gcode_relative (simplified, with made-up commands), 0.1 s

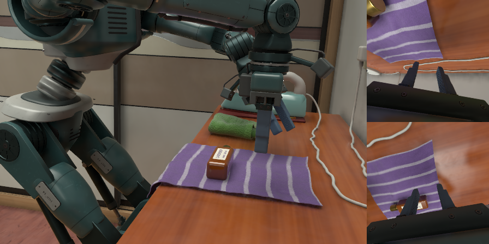R 515 -302 813, 0 0 -100, 2 -100 0, 42. L 546 -105 795, 54 -31 -78, 51 86 1, 42. Base. Camera 546 -934 993, -26 94 -24, 96 27 4

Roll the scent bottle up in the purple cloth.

T1 G91 G1 X11.0 Y2.2 Z-11.5 A-0.1 B-2.9 C0.0 S41.8
T2 G91 G1 X4.6 Y-2.9 Z-8.1
